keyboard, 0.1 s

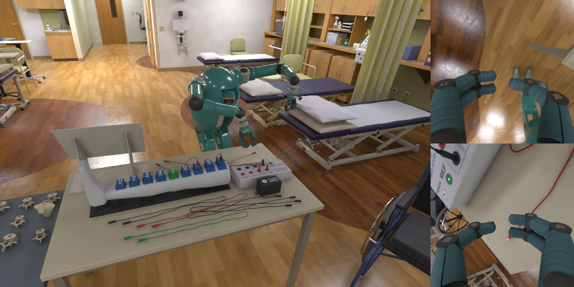R 247 820 1423, 32 90 -28, -83 41 37, 19, tips 0 -18 130, 12 17 131, -12 17 131. L 586 715 1811, 0 100 0, -74 0 -67, 18, tips 0 18 129, 12 -17 131, -12 -17 131. Base. Camera 912, 1 49 87, 100 -2 0

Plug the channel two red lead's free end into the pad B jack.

R> d8 f4 w12 i4 e5 j2
